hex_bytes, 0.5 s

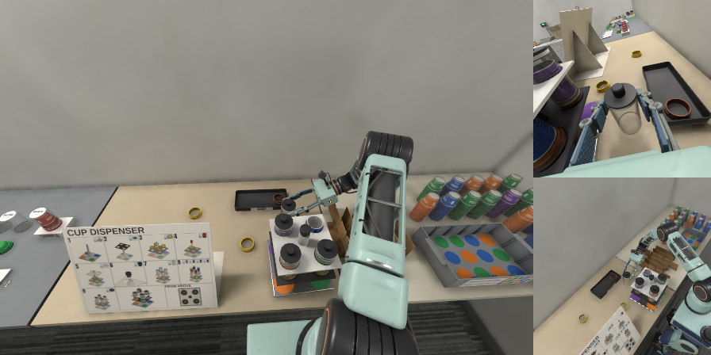R 97 666 523, -89 42 -15, -17 -1 99, 58. Base. Camera 774, 0 69 72, 100 0 0

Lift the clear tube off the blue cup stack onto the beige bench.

79C8028377FE8147FF9F1800800800
